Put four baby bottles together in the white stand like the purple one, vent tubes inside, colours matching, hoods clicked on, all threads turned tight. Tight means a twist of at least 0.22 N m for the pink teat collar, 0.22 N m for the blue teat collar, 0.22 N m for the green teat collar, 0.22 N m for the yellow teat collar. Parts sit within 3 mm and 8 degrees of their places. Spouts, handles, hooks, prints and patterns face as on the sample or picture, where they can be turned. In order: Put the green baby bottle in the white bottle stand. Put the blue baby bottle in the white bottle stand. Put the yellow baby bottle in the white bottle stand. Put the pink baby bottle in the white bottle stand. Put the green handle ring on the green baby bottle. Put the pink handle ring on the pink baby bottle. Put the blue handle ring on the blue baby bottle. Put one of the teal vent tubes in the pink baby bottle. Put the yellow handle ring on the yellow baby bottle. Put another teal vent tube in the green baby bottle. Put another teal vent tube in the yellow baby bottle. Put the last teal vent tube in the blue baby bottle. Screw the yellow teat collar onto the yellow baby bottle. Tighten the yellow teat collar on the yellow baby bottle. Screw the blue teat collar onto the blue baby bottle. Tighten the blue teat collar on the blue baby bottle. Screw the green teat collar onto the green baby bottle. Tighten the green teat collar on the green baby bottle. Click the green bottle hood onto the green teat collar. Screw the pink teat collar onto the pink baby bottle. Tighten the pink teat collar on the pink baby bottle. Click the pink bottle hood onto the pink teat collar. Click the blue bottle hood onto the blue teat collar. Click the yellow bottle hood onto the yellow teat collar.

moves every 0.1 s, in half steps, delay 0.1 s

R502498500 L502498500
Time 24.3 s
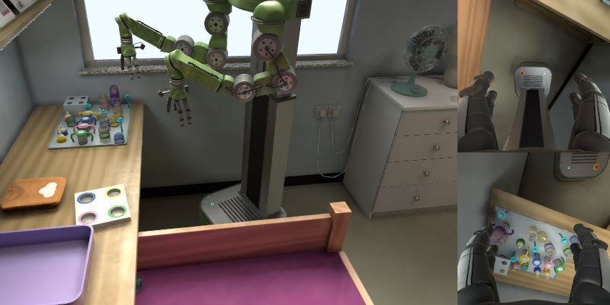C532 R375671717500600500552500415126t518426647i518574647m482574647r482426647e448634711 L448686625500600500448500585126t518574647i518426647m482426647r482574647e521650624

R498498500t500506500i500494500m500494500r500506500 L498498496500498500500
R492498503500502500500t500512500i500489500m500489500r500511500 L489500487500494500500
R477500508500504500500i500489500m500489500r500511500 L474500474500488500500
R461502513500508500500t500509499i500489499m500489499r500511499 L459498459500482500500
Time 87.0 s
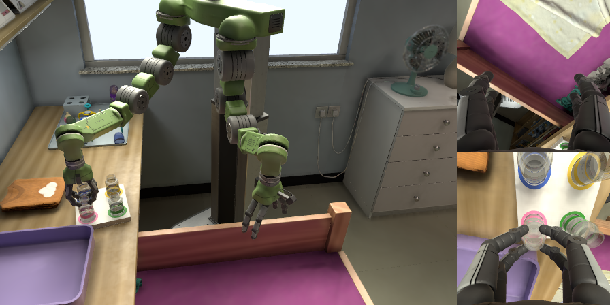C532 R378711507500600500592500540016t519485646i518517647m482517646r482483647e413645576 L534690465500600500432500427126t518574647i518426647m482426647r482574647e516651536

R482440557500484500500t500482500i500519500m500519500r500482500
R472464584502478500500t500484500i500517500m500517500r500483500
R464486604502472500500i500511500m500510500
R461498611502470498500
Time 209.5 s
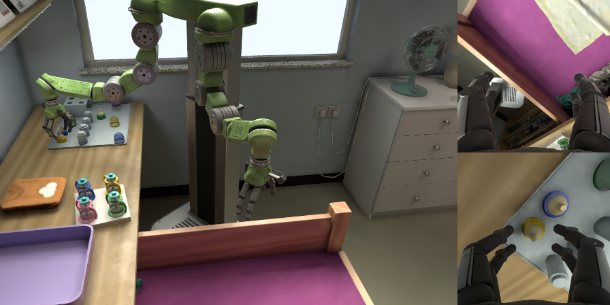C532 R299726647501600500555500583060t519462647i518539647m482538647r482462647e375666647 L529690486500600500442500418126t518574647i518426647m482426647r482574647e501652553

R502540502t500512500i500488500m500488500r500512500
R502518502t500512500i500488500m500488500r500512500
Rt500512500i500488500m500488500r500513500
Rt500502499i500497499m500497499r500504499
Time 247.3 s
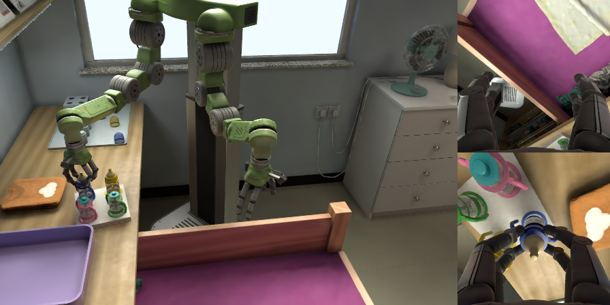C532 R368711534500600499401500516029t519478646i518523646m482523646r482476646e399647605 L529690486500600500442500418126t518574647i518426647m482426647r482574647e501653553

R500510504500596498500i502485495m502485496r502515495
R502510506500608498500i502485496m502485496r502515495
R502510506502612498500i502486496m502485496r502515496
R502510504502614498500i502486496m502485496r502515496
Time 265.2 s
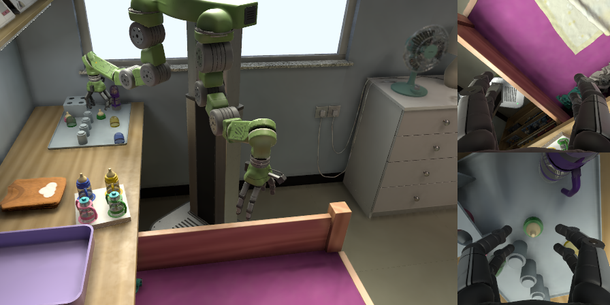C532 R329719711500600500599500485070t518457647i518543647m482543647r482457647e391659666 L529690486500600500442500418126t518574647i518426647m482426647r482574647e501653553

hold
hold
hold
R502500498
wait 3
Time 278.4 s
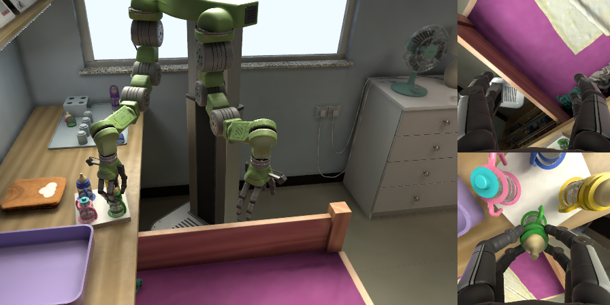C532 R402711516500600500536500593030t519478647i518524646m482523646r482478646e411652593 L529690486500600500442500418126t518574647i518426647m482426647r482574647e501653553

R502510504500614500500
R502510504500614500500
R502510506500612498500
R502510504500614498500
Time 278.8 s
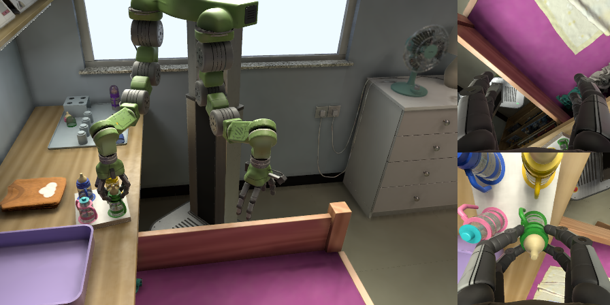C532 R402711516500600500593500537030t519478647i518524646m482523646r482477646e411655593 L529690486500600500442500418126t518574647i518426647m482426647r482574647e501653553

R502510504500614500500
R502510504500614500500
R502510504500614500500i501482495m501483495r501516496
R500510504500612498500i501482495m501483495r501516496
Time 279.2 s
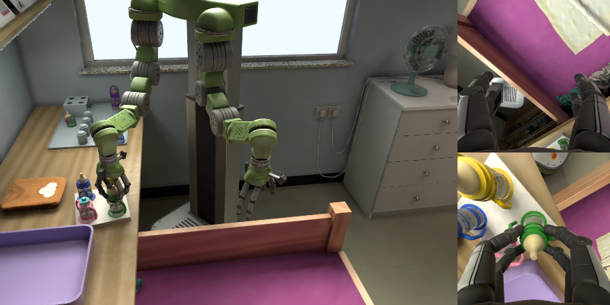C532 R402711516500600500590500457030t519478647i518524646m482523646r482477646e411658592 L529690486500600500442500418126t518574647i518426647m482426647r482574647e501653553

R500510504500612498500i501482495m501483495r501516496
R500510504500614500500i501482495m501484495r501516495
R502510504500614500500i501482495m501484495r501516495
R502510504500612500500i501482495m501484495r501516495
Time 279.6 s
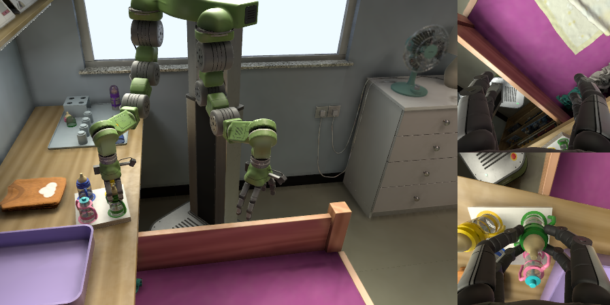C532 R402712516500600500529500404030t519478647i518524646m482523646r482477646e411659592 L529690486500600500442500418126t518574647i518426647m482426647r482574647e501653553

R500508504500610500500i501482495m501484495r501516495
R500508504500598500500i501482494m501484495r501516495
R500508504500580500500i501482494m501484495r501516495
R500504504500548500500i501482494m501484495r501516495
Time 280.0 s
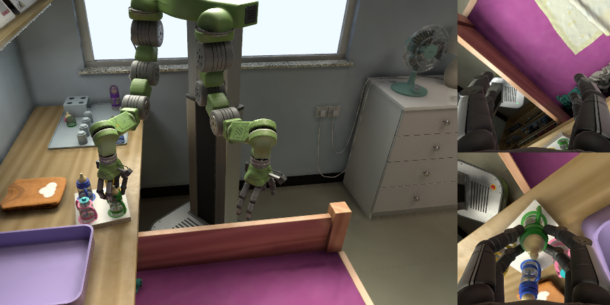C532 R402712516500600500464500407030t519478647i518524647m482523646r482477646e411661592 L529690486500600500442500418126t518574647i518426647m482426647r482574647e501653553

R500498502i501482495m501484495r501516495
Ri501482495m501484495r501516495
Rt499513495i501482494m501484495r501516495
Ri501482494m501484495r501516495
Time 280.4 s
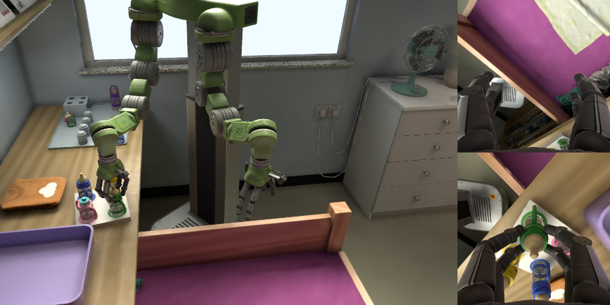C532 R402711516500600500445500416030t519478647i518524647m482523646r482477646e411661592 L529690485500600500442500418126t518574647i518426647m482426647r482574647e501653553

Ri501482494m501484495r501516495
Rt499510497i501486496m501487496r501512496
R500498502t500503499i500495499m500496499r500504499
Rt500499500i500501500m500501500r500499500
R500496502t500499500i500501500m500501500r500499500
R500496504500498500500t500499500i500502500m500502500r500498500
R500496504498482500500t500498500i500502500m500502500r500498500
R500498502498462500500t500494500i500505500m500506500r500494500
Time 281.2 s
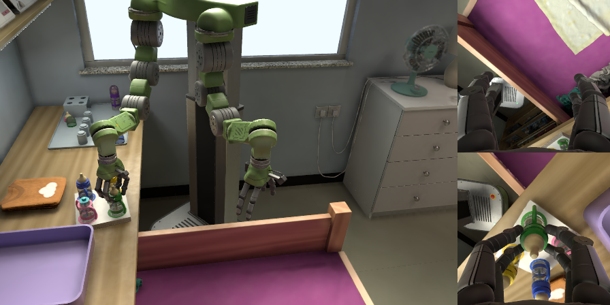C532 R402711516500600500445500416034t519476647i518526647m482525646r482475647e411661592 L529690485500600500442500418126t518574647i518426647m482426647r482574647e501653553

R500498502500432500500t500494500r500495500
R500498504502406500500t500496500i500503500m500503500r500497500
R500498504500394500500
R500498502500390500500
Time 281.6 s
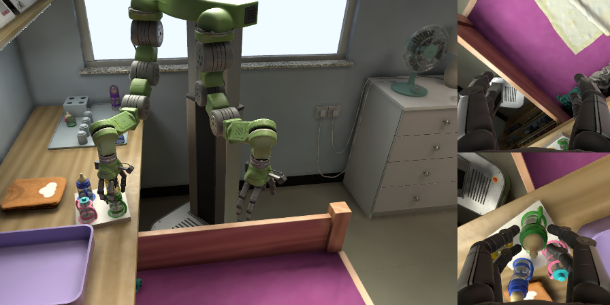C532 R402711516500600500489500401045t519470647i518530647m482530647r482470647e411660592 L529690486500600500442500418126t518574647i518426647m482426647r482574647e501653553

R500498502500388500500
R500498502500388500500
R500498504500388500500
R500496502500388500500
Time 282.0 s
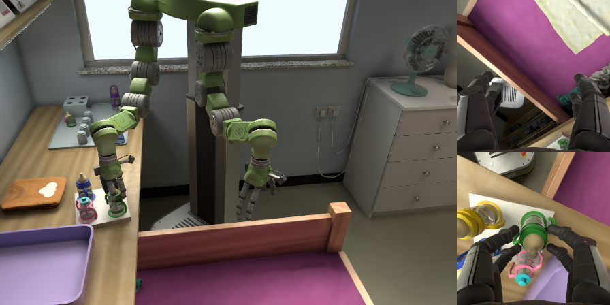C532 R402711516500600500565500424045t519470647i518530647m482530647r482470647e411659592 L529690486500600500442500418126t518574647i518426647m482426647r482574647e501653553

R500498502500388500500
R500498504500388500500
R500498504500388500500
R500498502500388500500
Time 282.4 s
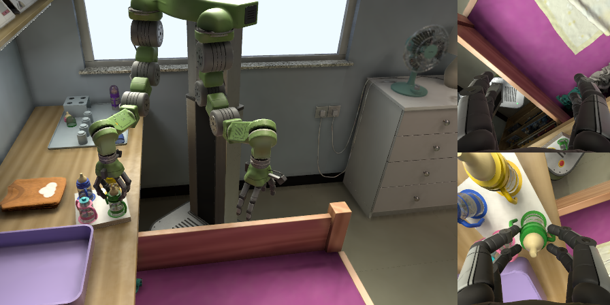C532 R402711516500600500600500496045t519470647i518530647m482530647r482470647e411657592 L529690486500600500442500418126t518574647i518426647m482426647r482574647e501653553

R500498502500388500500
R502498504500388500500
R500498504500388500500
R500498502500390500500
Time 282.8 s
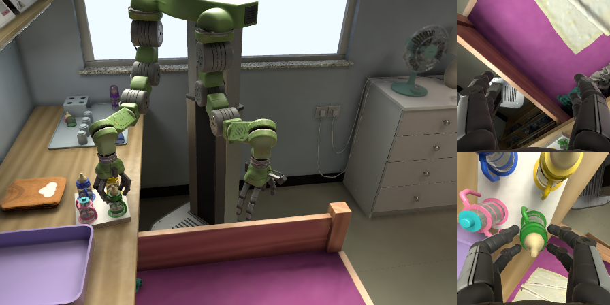C532 R402711516500600500577500563045t519470647i518530647m482530647r482470647e411655592 L529690486500600500442500418126t518574647i518426647m482426647r482574647e501653553

R500498502500390500500
R500498502498388500500
R500498504498388500500
R500498504500388500500
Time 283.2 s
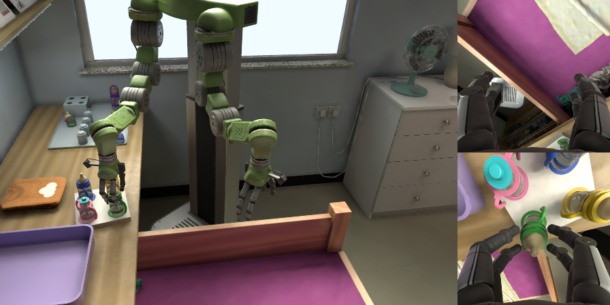C532 R402710516500600500507500600045t519470647i518530647m482530647r482470647e411652593 L529690486500600500442500418126t518574647i518426647m482426647r482574647e501653553

R500498504500388500500
R500496502500388500500
R500498502500388500500
R500498502500388500500
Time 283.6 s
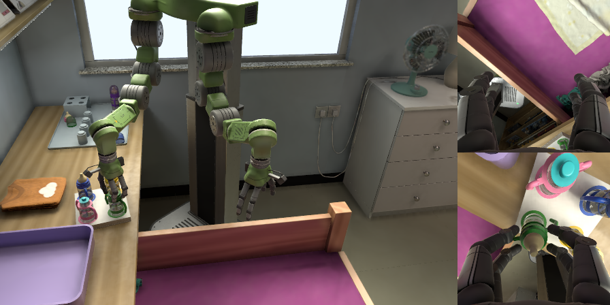C532 R402710516500600500424500565045t519470647i518530647m482530647r482470647e411650593 L529690486500600500442500418126t518574647i518426647m482426647r482574647e501653553

R500498504500390500500
R500496502500396500500
R500498502500418500500
R500498502500444500500
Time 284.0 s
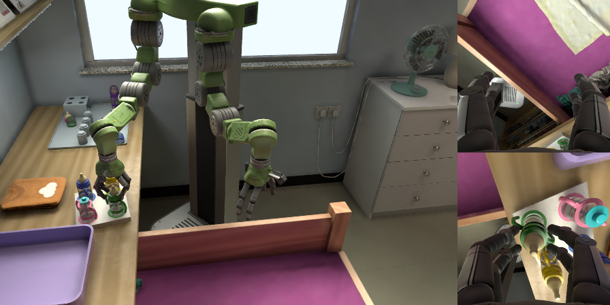C532 R402710516500600500400500491045t519470647i518530647m482530647r482470647e411647593 L529690486500600500442500418126t518574647i518426647m482426647r482574647e501653553

R500498504500472500500
hold
hold
hold
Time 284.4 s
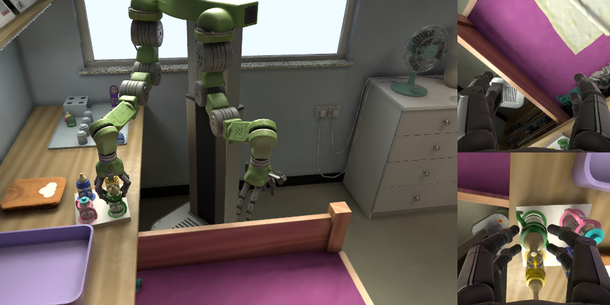C532 R402710516500600500406500465045t519470647i518530647m482530647r482470647e411646593 L529690486500600500442500418126t518574647i518426647m482426647r482574647e501653553

R500496502t500506500i500493500m500495500r500506500
R500494502t500512500i500488500m500489500r500511500
Rt500513500i500487500m500488500r500512500
R500498502t500506500i500494500m500489500r500507500
R500500502i500498499m500499500r500501500
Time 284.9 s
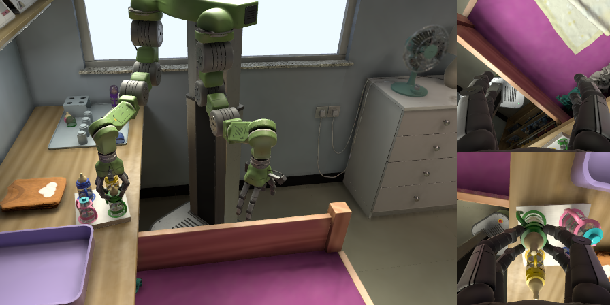C532 R402709516500600500406500465027t519479647i518522647m482523647r482478647e411645593 L529690486500600500442500418126t518574647i518426647m482426647r482574647e501653553

R500502504t500513495i500480492m500482493r500519493
R500510504t500526487i500464481m500467482r500536481
R500518506t500534481i500455471m500456472r500546471
R499524508t499532482i500455471m500456472
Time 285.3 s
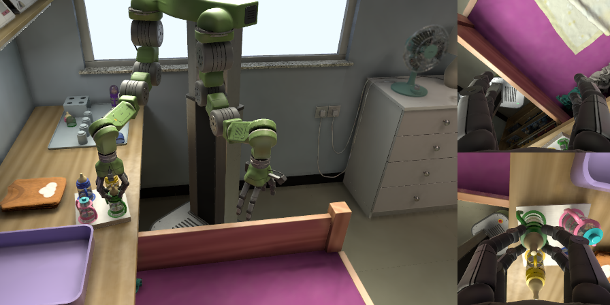C532 R402710516500600500406500465022t519482646i518520647m482521647r482479647e411646593 L529690486500600500442500418126t518574647i518426647m482426647r482574647e501653553

R501532508500502498500
R501532508500518498500
R499532508502540496500r500545472
R499532508502572496500
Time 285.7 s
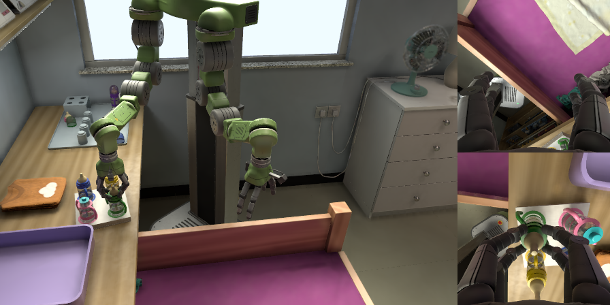C532 R402710516498600499405498470021t520484645i518520647m482521646r482479646e411646593 L529690486500600500442499418126t518574647i518426647m482426647r482574647e501653553

R499532508500598496500
R499532510500610496500
R499532508500612496500
R499532508500612496500
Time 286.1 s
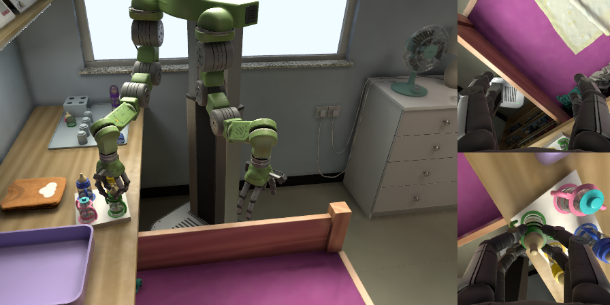C532 R402710516498600499403499523021t520483646i518520647m482521646r482479647e411649593 L529690486500600500442499418126t518574647i518426647m482426647r482574647e501653553

R499532508500614496500
R499532508498614496500
R499532508498614498500
R499532508498614498500
